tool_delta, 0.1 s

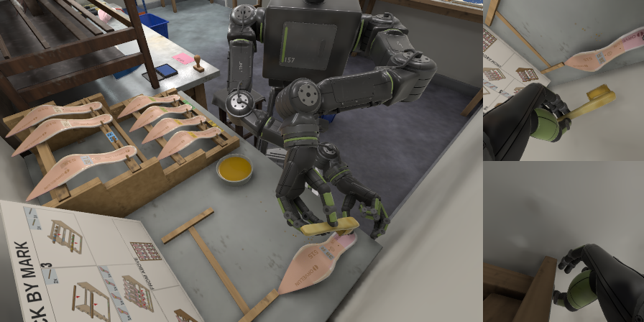R 300 571 269, -20 32 -92, 96 -13 -26, 40, tips 14 20 124, 24 74 125, 6 74 125, -10 40 66, -22 39 59. L 145 377 193, 50 18 -85, 58 -79 17, 3, tips 16 -41 122, 21 -57 126, 4 -60 125, -13 -60 120, -27 -65 110. Base. Camera 1387, -1 75 67, 100 1 0

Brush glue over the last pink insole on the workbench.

R505498502500501501502t513498501i500500500m500500500r500500500l500500500 L486513485505492516497t502482492i498515494m500502499r500502499l500500500 B500500500
